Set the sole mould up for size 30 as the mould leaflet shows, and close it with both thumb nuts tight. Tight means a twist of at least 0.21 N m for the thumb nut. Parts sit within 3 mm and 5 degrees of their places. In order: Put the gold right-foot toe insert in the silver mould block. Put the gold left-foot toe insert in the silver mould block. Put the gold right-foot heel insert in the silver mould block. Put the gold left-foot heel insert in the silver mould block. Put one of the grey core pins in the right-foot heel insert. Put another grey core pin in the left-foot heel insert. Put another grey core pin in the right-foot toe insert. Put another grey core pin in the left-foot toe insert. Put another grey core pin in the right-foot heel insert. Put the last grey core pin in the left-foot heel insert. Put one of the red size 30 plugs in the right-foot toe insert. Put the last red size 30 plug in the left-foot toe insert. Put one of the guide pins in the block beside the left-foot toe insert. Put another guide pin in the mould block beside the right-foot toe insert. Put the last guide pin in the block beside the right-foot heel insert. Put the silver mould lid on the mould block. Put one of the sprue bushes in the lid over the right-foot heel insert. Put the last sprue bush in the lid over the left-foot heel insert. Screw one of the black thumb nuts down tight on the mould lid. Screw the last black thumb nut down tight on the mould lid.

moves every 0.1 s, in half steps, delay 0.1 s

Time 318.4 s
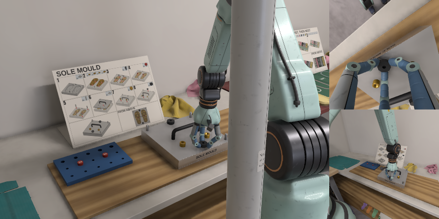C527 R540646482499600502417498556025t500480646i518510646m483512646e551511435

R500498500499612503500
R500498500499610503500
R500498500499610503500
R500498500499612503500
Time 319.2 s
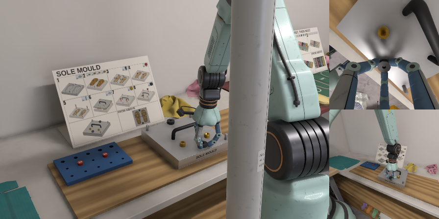C527 R540646483498600502564500577025t500479646i517510646m482511646e551511436

R500498500501610502500
R500496500499612503500
R500496500499612503500
R500498500499612503500
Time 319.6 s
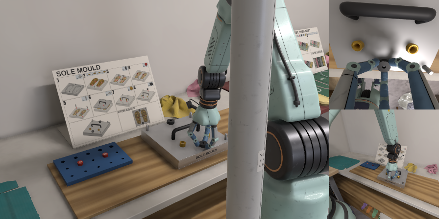C527 R540646483498600502600501504025t500479646i517510646m482511646e551511436

R499496498499610503500
R499496498499610503500t500512495i485492492m514489492
R500496500498612501500t500504499i494497498m505496498
R500496500498604501500t500499500i501501500m499501500
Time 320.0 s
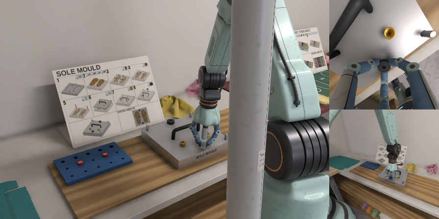C527 R540646483498600502571503429025t500479646i517510646m482511646e551511436

R499498498500562500500t500497500i503502500m497502500
R499500498500510500500t500496499i503502499m497501499
R499502498500454500500m497501500
R500502500502412499500t500499500
